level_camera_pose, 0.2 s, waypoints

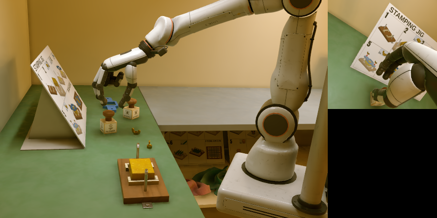R -148 332 1106, -14 99 -3, -99 -14 -10, 37, tips 22 37 177, 34 95 178, 9 95 178, -14 57 94, -30 56 85. Base. Camera 467, 2 30 95, 100 -7 0
R463583527486599497401486490037t500500500i500500500m500500500r500500500l500500500 B500500500

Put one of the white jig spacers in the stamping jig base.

R459584539483599498402483492036r500500499l500500499
